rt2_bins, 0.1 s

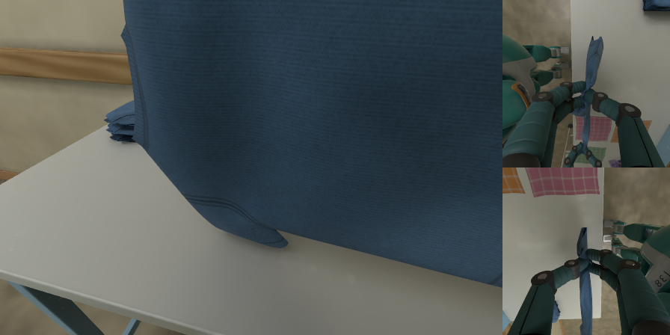R 346 -147 1090, 0 0 -100, -100 -1 0, 0, tips 0 -5 142, 12 7 144, -12 8 144. L 341 84 1149, 0 0 -100, 100 1 0, 0, tips 0 5 142, 12 -8 145, -12 -5 144. Base. Head 14 35. Camera 193 22 1055, 79 20 -58, 25 -97 0

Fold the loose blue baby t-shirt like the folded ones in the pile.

0 125 128 135 128 128 128 254 128 128 128 128 128 128 128 128 128 124 128 135 128 128 128 255 128 128 128 128 128 128 128 128 128 128 128 128 128 128
